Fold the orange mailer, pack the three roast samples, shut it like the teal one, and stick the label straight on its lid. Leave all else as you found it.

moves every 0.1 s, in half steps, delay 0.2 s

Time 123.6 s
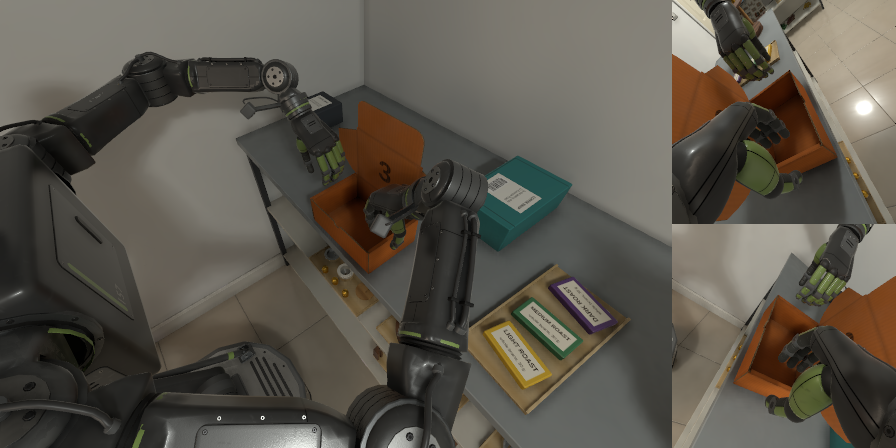C549 R515621344498600503448497585047t515516624i521578626m504578625r487579622l473580609e507594257 L479620392502600497433503574047t515484624i521422625m504422625r488422622l472419610e390573419

hold
Lt500503501i500496501m500499501
Lt500511502i501490502m501493502r500511496l501505500
Lt500520501i502480501m501483502r501531479l504526492
Lt500522499i502480499m502476500r502536459l506538475
Lt500518497i501483497m502480499r502525455l505534455
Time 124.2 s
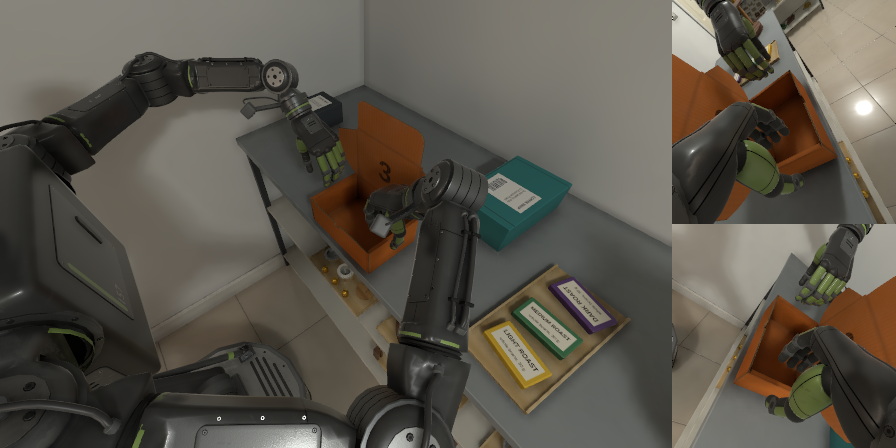C549 R515621344498600503448497585047t515516624i521578626m504578625r487579622l473580609e507594257 L479621392502600497433503574060t515491626i522415627m504417626r488429619l473423609e390573419

Li501491498r501507468l502516461
Lr501500485l500502479
Lr500499494l501500494
Ll500499497
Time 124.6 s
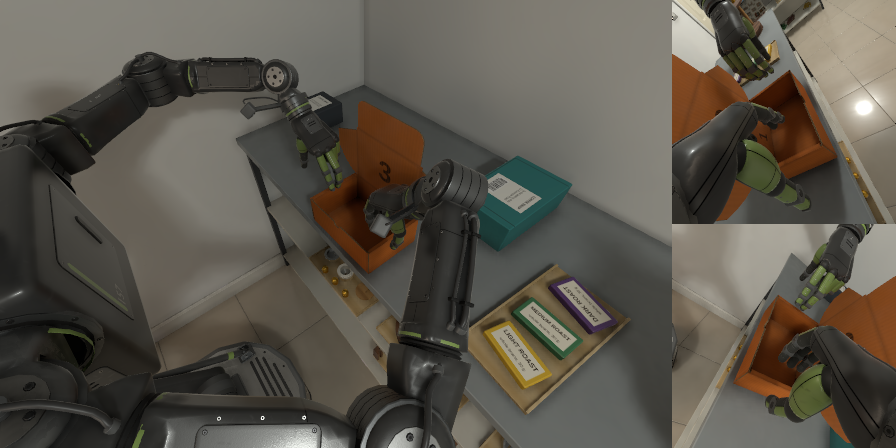C549 R515621344498600503448497585047t515516624i521578626m504578625r487579622l473580609e507594257 L479621392502600497433503574096t515512623i524394624m506395626r490460570l478462565e390573419

Rt500498501i500503501m500501500r500499500 Ll501500498
Rt500490501i501512501m500508501r500488496l500495500 Lr500500499
Rt500480500i502521500m501518501r501469479l503478494 Ll500500499
Rt500478499i502522498m502524500r502465459l506461475
Rt500482498i501513498m502520499r503476455l505466458
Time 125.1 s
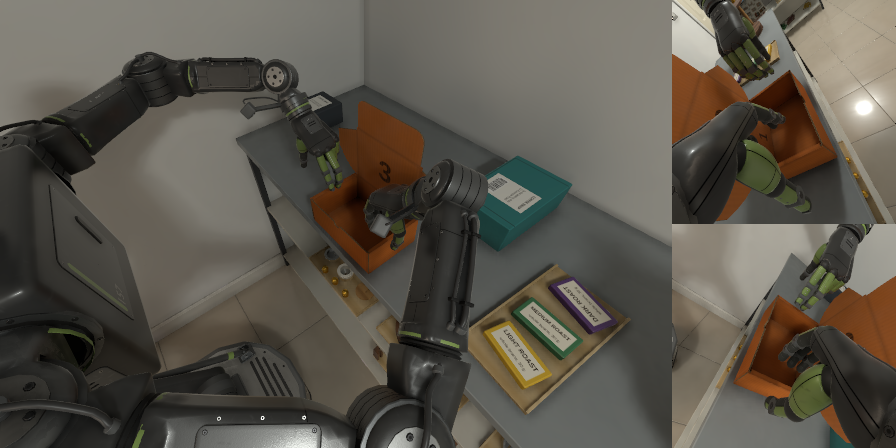C549 R515621344498600503448497585053t515513625i521582627m504580626r487575621l473579609e507594257 L479621392502600497433503574096t515513623i524396625m506394626r490460567l479461561e390573419

Rt500490498i501508498r502492470l503482462
Rl501497478
Rl501500493
R499498498500502500500t500504501i500494501m500496500r500500495l500501495 L494498500500498500500t500495502i500504501m500504500
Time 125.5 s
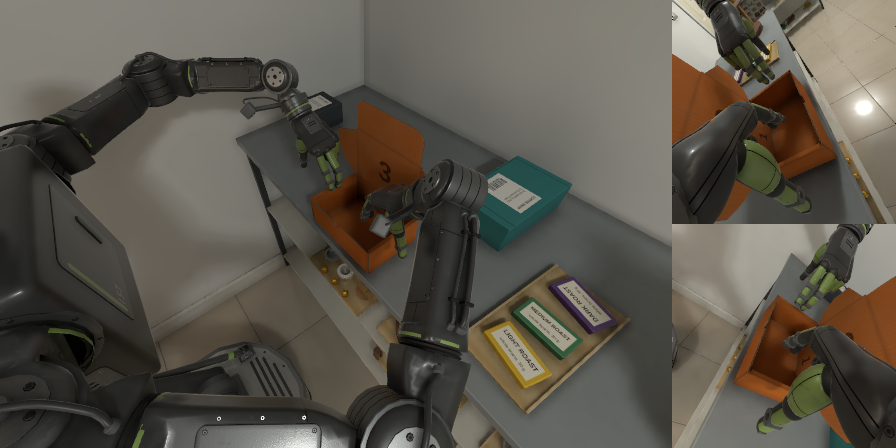C549 R515621344498600503448497585096t515489623i523604625m506605626r490540573l478538570e507594257 L479621392502600497433503574096t515513623i524396625m506394626r490460566l478461560e390573419

R510498486500518500500t500511501i500488501m500489499 L469492506495482497500t500488502i500512501m500511500
R524498473500540500500t500512501i500486501m500489500 L441486513489462493500t500489501
R529498468498550501500t500511500i500494500m500489500 L426484515486454492500t500488500m500511500
R529498468498550501500t500508501i500497501m500496501l500500499 L424484513486452492500t500490500i500507499m500511500
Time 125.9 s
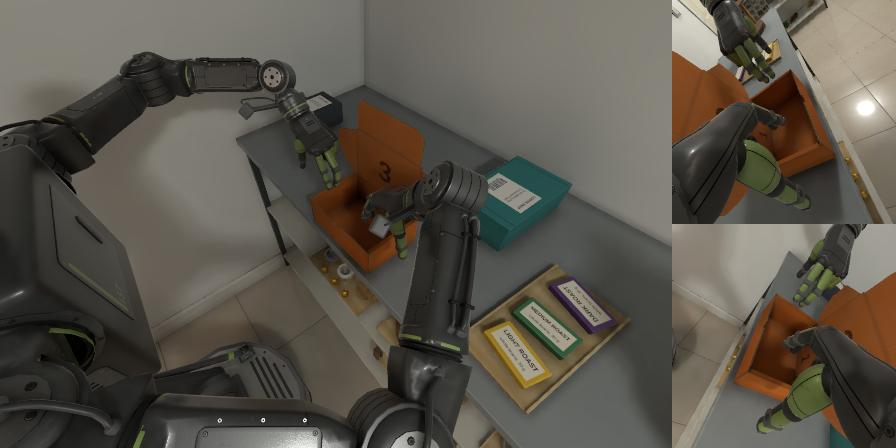C549 R516621343498600503452497588092t515493624i524599625m506601625r490540567l479539560e507595255 L477620392503600496429505570092t515507624i524402627m506399626r490460566l478461560e386573421

R531498469500550500500t500503500i500497500m500497500l501500500 L426484513485452494500t500490500i500509500m500511500e391492498
R533500468500550500500t500509500i500495500m500496500l500500499 L428484514485454494500t500493500i500503500m500503499l501500499e391488490
R534500466498550499500t500500499i500500499m500498499l500500501 L437486512485458494500t500498500i500501500m500503500l501500500
R533500463498552501500t500506500i500499500m500496500l500500499 L448490509489466495500t500495500i500502500m500504500l501500500
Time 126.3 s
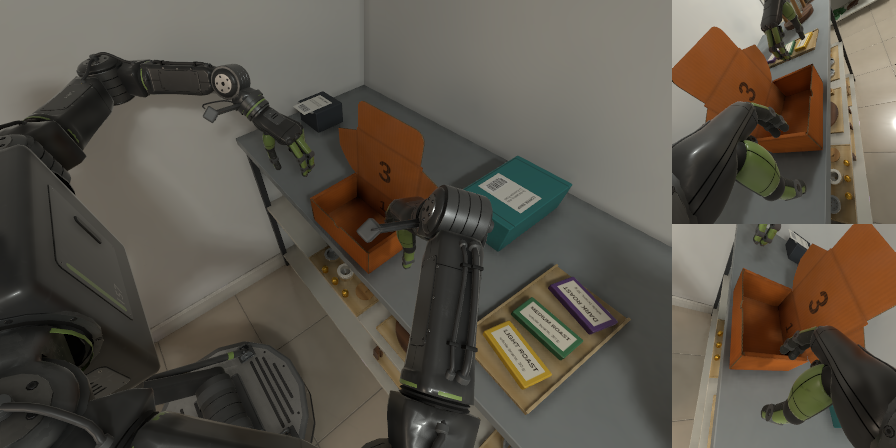C549 R523621336499600503489497599072t515504625i524591626m506592626r490540566l479539559e507594243 L461617396512599488409515539065t515493625i524413626m506413626r490460566l478461560e360572423

R534502459498552501500t500496500i500501500m500501500l500500501 L468494504492480498500t501483498i499509499m500511498r500500497l500499498
R535506453498550499500 Lt500499500i500499500m500501500r499500500l500499500
R538510444498550499500 Li500499500r500500501
R539512438498550499500 Li501498500l500500501
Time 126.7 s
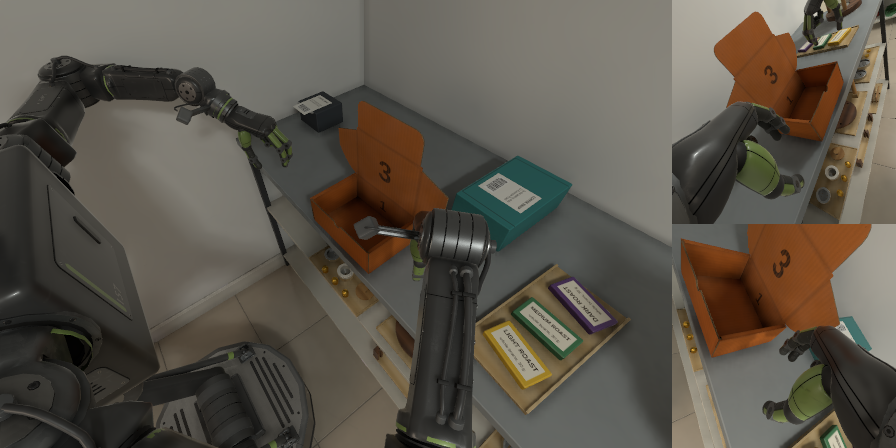C549 R530622328499600502528499596065t515508625i524589626m506588625r490540566l479539559e505593234 L450615398519597483403521513052t515485624i523417626m506420625r490460565l479461559e344571420

R538512434498550501500
R537512431499550502500 Li500501500
R539514430500552500500
R539514430498552499500
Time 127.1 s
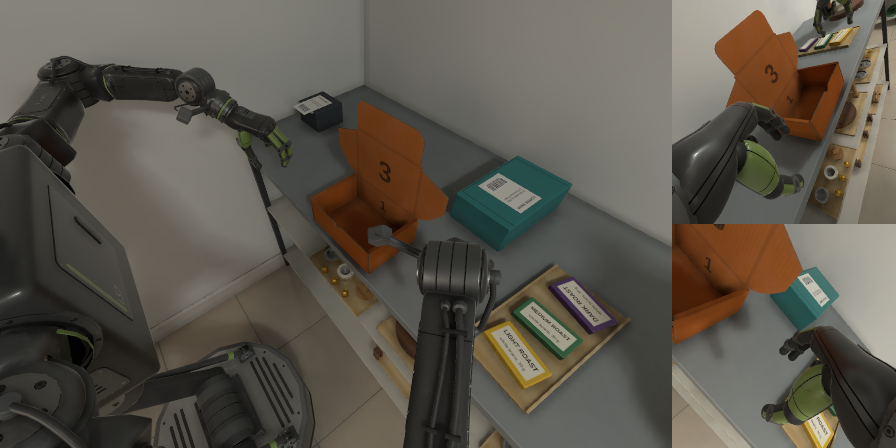C549 R539624315500600501561500579070t515505625i524590626m506590625r490540566l478539560e502592224 L451615398519597483403521513056t515489625i524417626m506417625r490460566l479460559e344571420

R536516433498548501500 L498498499
R533522438498544499500
R524534455498532499500
R514544473498520499500
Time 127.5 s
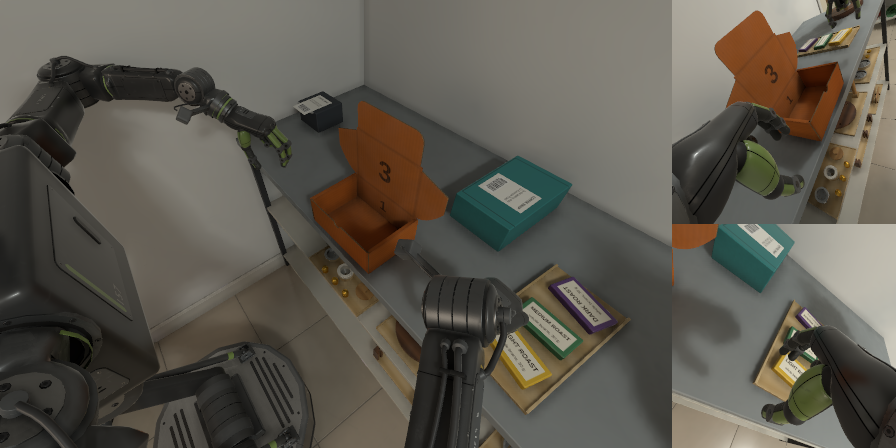C549 R547628299499600501587500550070t515505625i524590626m506590625r490540566l478539560e498590217 L450615398518597483403521513057t515489625i524417626m506417625r490460566l478460559e344571420

R506530485498510499500
hold
R498498499500500500500
hold
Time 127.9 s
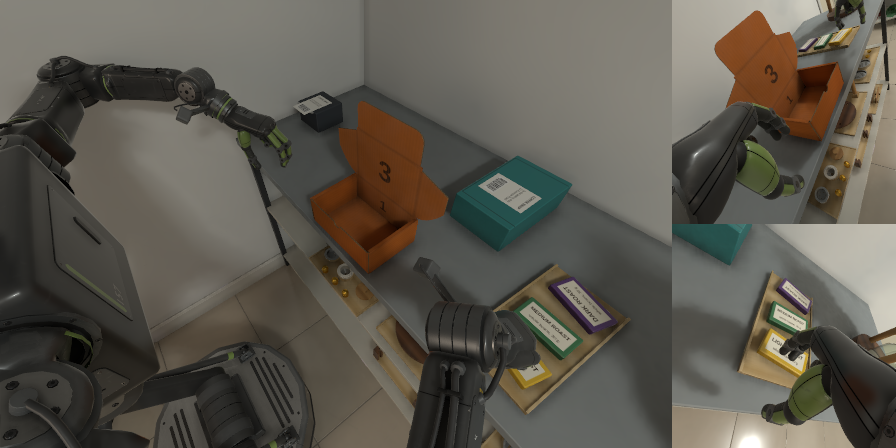C549 R551636292500600500594500534070t515505625i524590626m506590625r490540566l478539560e497592214 L450615398518597483403521513057t515489625i524417626m506417625r490460566l478460559e344571420

hold
hold
R500498500
R499498502 L494496498
R499498502
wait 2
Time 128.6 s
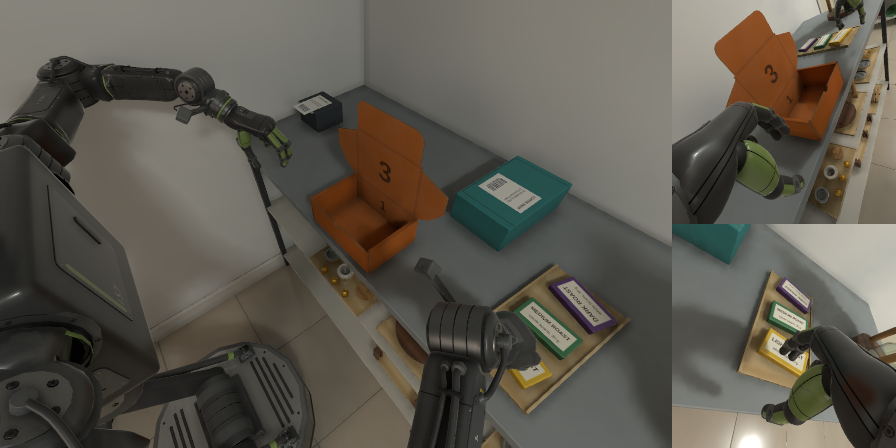C549 R551636292500600500594501534070t515505625i524590626m506590625r490540566l478539560e497592215 L450615398518597483403521513057t515489625i524417626m506417625r490460566l478460559e343571420

B502499500
B511495500
B524489500
B534485501
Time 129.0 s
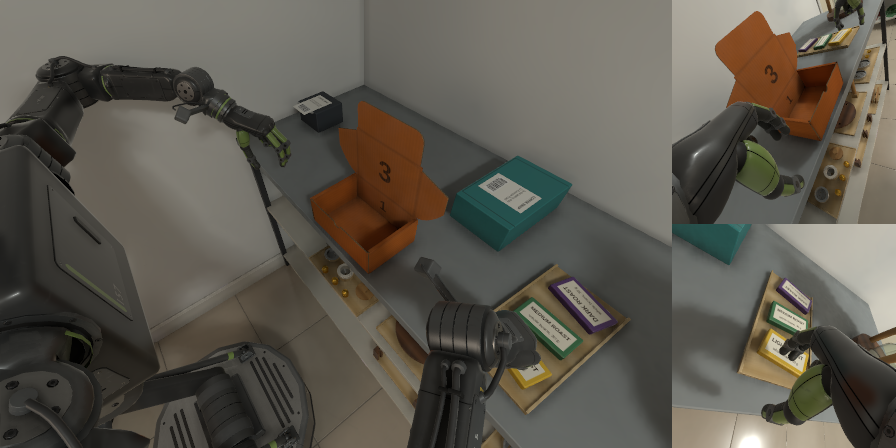C549 R552636293500600500594500534070t515505625i524590626m506590625r490540566l478539560e497592215 L450615398519597483403521513057t515489625i524417626m506417625r490460566l478460559e343571420

B535484501
B528487501
B514494500
hold
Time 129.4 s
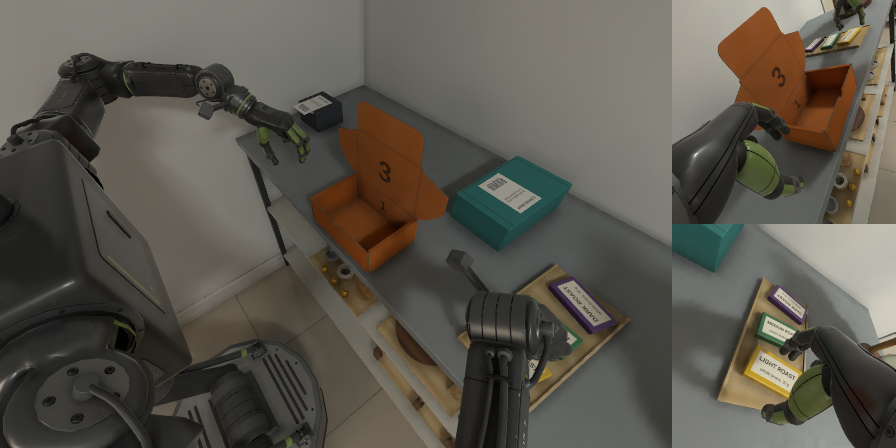C549 R566636296499600500594501534070t515504625i524590626m506590625r490540566l478539560e511592218 L464615401518597483403521513057t515489625i524417626m506417625r490460566l478460559e357571422

hold
hold
hold
hold
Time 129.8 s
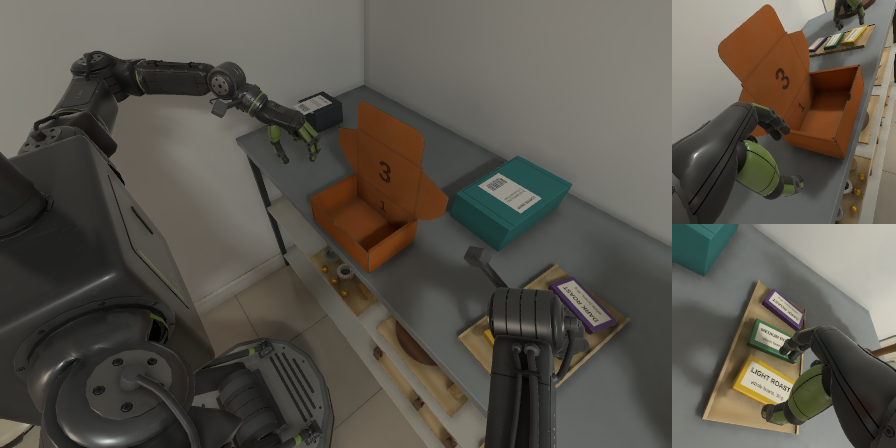C549 R568635296500600500594500534070t515504625i524590626m506590625r490540566l478539560e514591218 L466615401519597483403521513057t515489625i524417626m506417625r490460566l478460559e359571423

hold
hold
L494496498
hold
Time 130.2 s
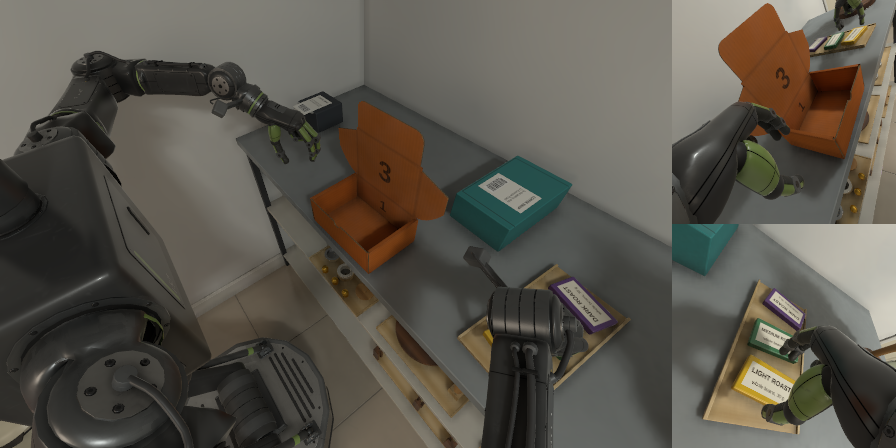C549 R569636297499600500594501534070t515504625i524590626m506590625r490540566l478539560e514592219 L468615402518597483403521513057t515489625i524417626m506417625r490460566l478460559e360571423

R499500498 L498498499
R507514483
R511532466500498500500
R509540465
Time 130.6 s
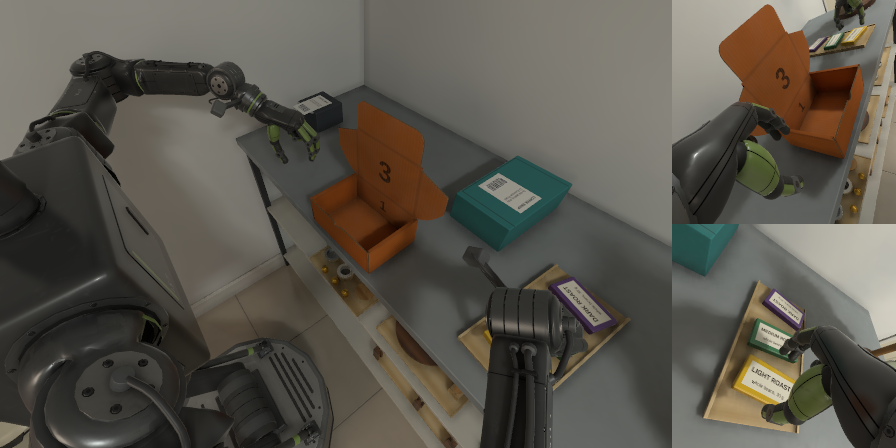C549 R569636296500600500594500534070t515504625i524590626m506590625r490540566l478539560e514592219 L467615402519597483403521513057t515489625i524417626m506417625r490460566l478460559e360571423

R503540480502498499500
R500536492
R499530498
R498518501
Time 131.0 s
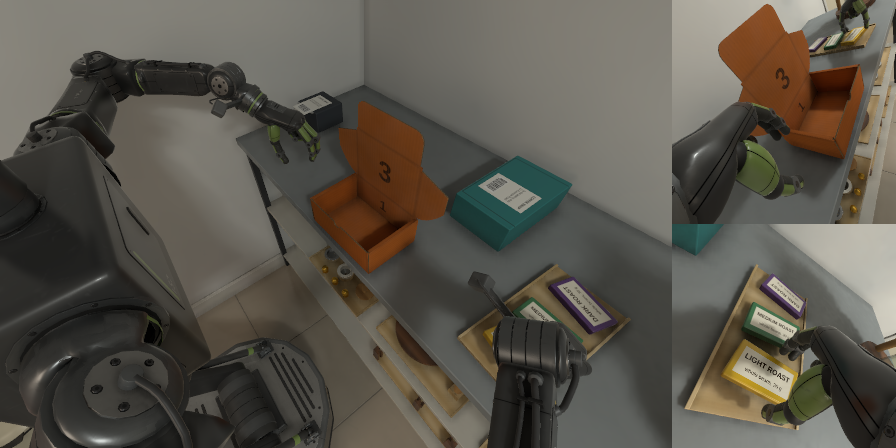C549 R571644291500600500593500536070t515504625i524590626m506590625r490540566l478539560e512592215 L467615401518597483403521513057t515489625i524417626m506417625r490460566l478460559e360571423

hold
hold
Rt500504500i500496500m501495501
Rt500511500i500489500m501488501
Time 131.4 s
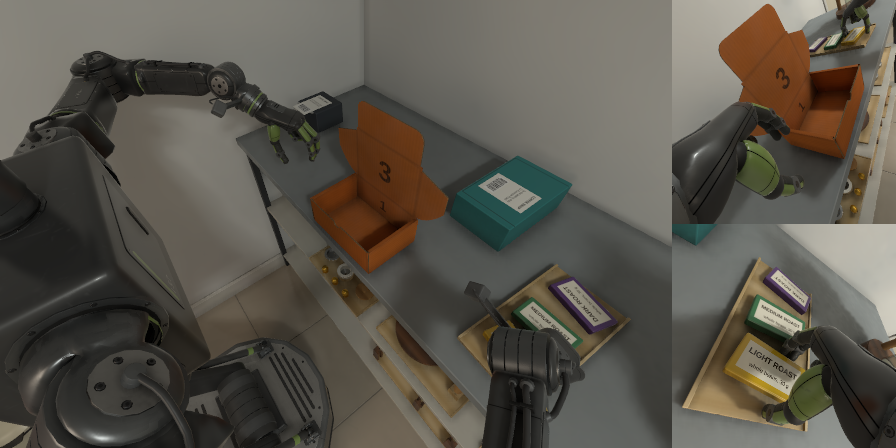C549 R571648291501600501593499536070t515504625i524590626m506589625r490540566l478539560e511593215 L467615402519597483403521513057t515489625i524417626m506417625r490460566l478460559e360571423

Rt500511500i500489500
Rt500511500i500489500m500488500
Rt500498500i500501500m500491500
Rt501503499i500499499m500499499l500500499
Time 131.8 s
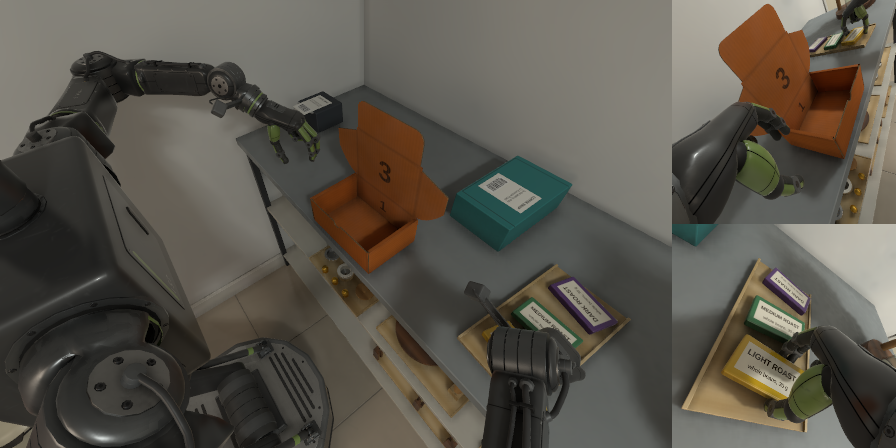C549 R571648291501600501593499536055t515512625i524581626m507582626r490540566l478539560e511593215 L467615402519597483403521513057t515489625i524417626m506417625r490460566l478460559e360571423

Rt501509499i499497499m500498499r500501498l501500497
Rt501514499i499494500m499497499r500500497
Rt500512500i499495500
Rt500512499i500493499m500493499r500500497l501500497
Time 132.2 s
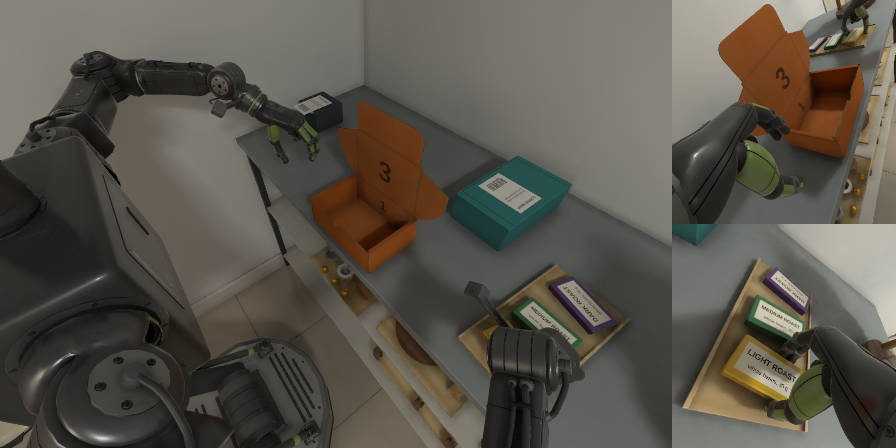C549 R571648291501600501593499536054t515511624i524581625m507581625r490540565l479539558e511593215 L467615402519597483403521513057t515489625i524417626m506417625r490460566l478460559e360571423

Rr500500497
hold
Rr499500497l500500498
R496500499
R496494499i499494500r500501497l500500498
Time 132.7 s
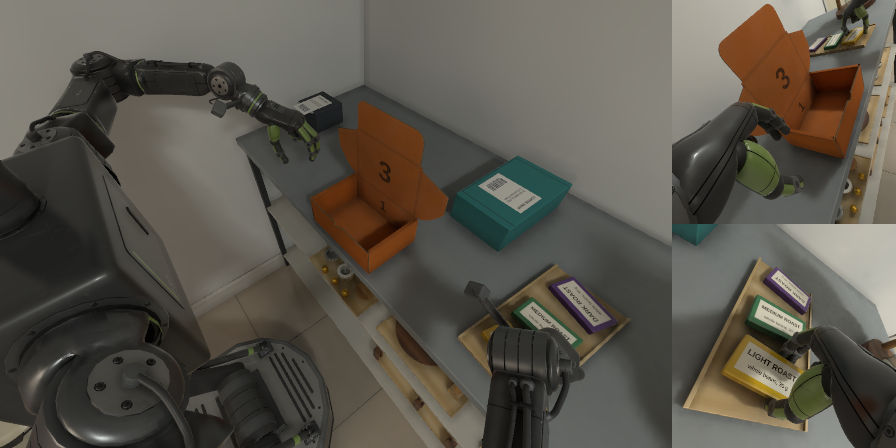C549 R571648291500600501593499536053t515512624i524580625m507581625r491540561l480539555e511593215 L467615402519597483403521513057t515489625i524417626m506417625r490460566l478460559e360571423

R498472499
R498444499r500501498l500501498
R493422502
R485414510500498500500
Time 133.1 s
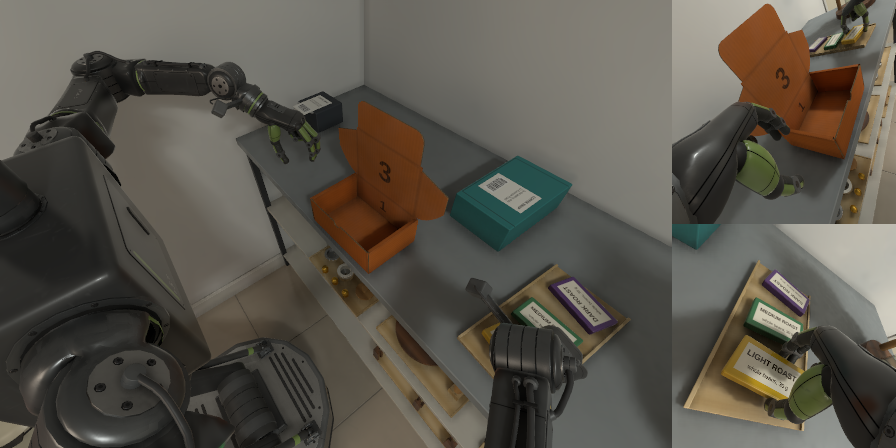C549 R571644291500600500593500536053t515512624i524580625m507580625r491541558l479539553e512593215 L467615402518597483403521513057t515489625i524417626m506417625r490460566l478460559e360571423

R471420525500494500500r499502499l500501499
R454434540498492499500
R435456557498490499500
R421474570499488502500e522506541
